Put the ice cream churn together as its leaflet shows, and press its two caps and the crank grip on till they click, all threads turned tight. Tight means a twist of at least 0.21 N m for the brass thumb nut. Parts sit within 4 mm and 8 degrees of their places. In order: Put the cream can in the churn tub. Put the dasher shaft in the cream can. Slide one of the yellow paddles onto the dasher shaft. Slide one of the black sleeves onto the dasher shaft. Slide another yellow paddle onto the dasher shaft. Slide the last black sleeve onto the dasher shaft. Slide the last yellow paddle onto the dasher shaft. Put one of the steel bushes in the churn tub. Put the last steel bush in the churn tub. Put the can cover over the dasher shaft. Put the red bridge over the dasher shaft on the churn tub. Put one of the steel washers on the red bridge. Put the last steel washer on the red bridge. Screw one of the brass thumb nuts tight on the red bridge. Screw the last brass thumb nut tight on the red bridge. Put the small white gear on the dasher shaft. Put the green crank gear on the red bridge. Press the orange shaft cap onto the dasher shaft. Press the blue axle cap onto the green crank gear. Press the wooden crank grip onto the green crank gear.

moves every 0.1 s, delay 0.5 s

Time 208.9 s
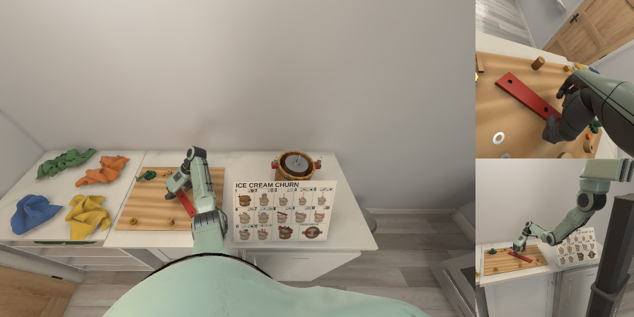C549 R427704370488599512420498439029t522523629i522590631m508552589r487549580e478642303 E475549

R500517500
R500514500
R500510500
R500505500
hold
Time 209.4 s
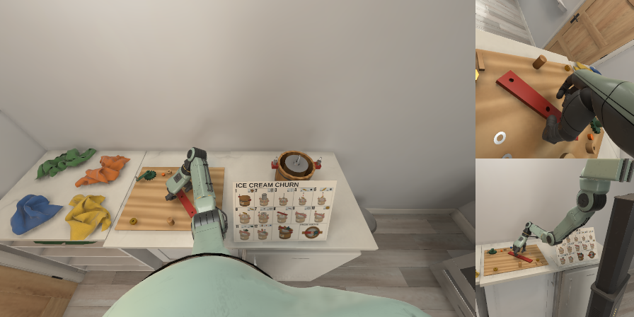C549 R427707370488599512421498439029t522523629i522590631m508552589r487549580e478642304 E475549

hold
R500501500t500502500i500497500
Rt500504500i500496500
hold
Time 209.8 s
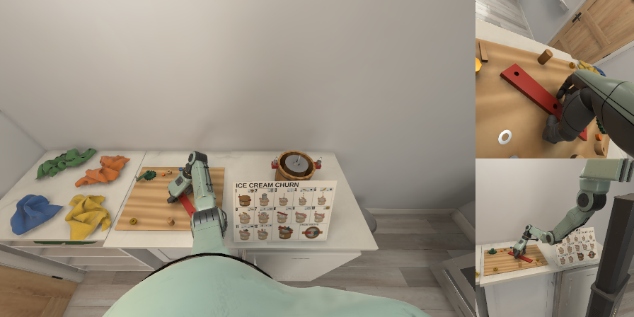C549 R427713370488599512421498439029t522523629i522590631m508552589r487549580e478641305 E475549

Rt500505500i501495500
Ri501495500
Ri501495500
Rt500499499i500498499
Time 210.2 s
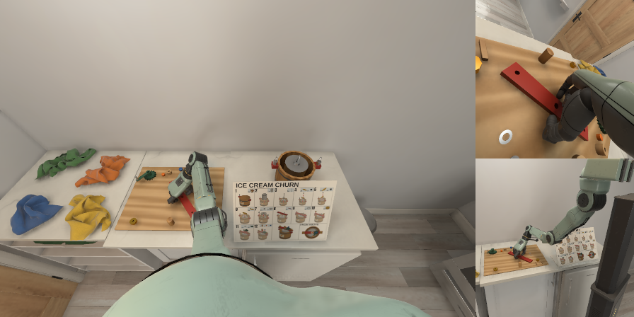C549 R427713370488599512421498439026t522525629i522587631m508552589r487549580e478641305 E475549

Rt501504498i501494498m500500498r500500497
Rt501508497i501491496m500500496r500500496
Rt501510497i502490496
R501498500t501511497i502489496m500500496r500500497
